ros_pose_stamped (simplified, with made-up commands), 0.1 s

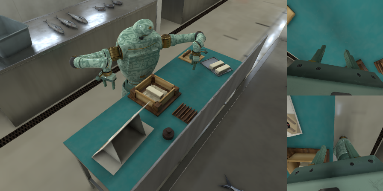R 401 -374 188, 0 0 -100, -77 -64 0, 60. L 406 363 145, -1 -1 -100, 90 -44 0, 60. Base. Camera 1463 -587 1162, -64 29 -71, 42 91 0
right_pose: {position: {x: 0.4008, y: -0.3741, z: 0.1883}, orientation: {x: -0.907, y: 0.422, z: -0.002, w: 0.001}}
right_gripper: {position: 0.0599}
left_pose: {position: {x: 0.4056, y: 0.3628, z: 0.1447}, orientation: {x: 0.850, y: 0.527, z: -0.005, w: 0.000}}
left_gripper: {position: 0.0603}
base: {forward: 0.0000, left: 0.0000, turn_left: 0.000}

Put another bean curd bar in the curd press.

right_pose: {position: {x: 0.4008, y: -0.3740, z: 0.1884}, orientation: {x: -0.907, y: 0.422, z: -0.002, w: 0.000}}
left_pose: {position: {x: 0.3979, y: 0.4181, z: 0.1417}, orientation: {x: 0.824, y: 0.567, z: -0.005, w: -0.001}}
base: {forward: -0.0001, left: 0.0001, turn_left: 0.000}
